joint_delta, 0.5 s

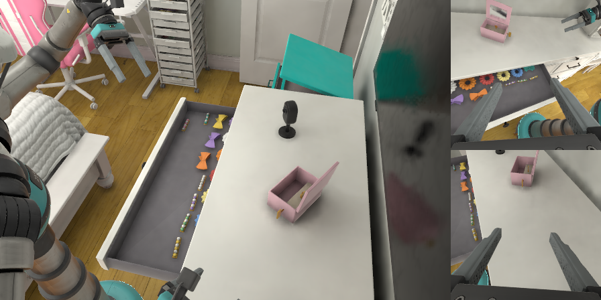R joints -47 54 82 115 -77 82 -22, 285 -446 255, 70 27 -66, 30 -95 -8, 80. L joints 76 48 -34 101 -64 90 2, 392 87 385, 7 -78 -62, -86 -36 36, 80. Torso joints 357. Camera 156 -672 891, 39 57 -72, 82 -57 -1

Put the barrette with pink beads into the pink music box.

R503506508498503508507500 L508494503493500508505500 T475
